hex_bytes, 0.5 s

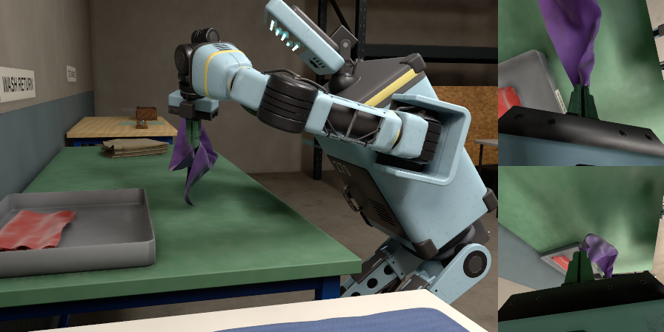R -186 48 1557, -20 90 -39, 98 20 -4, 2. L -137 145 1206, -5 96 28, 94 14 -30, 3. Base. Camera 339, 0 17 99, 100 -1 0

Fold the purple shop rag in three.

7A47AC81779C7126A5FC17559094EC9C3908578FB2800800800
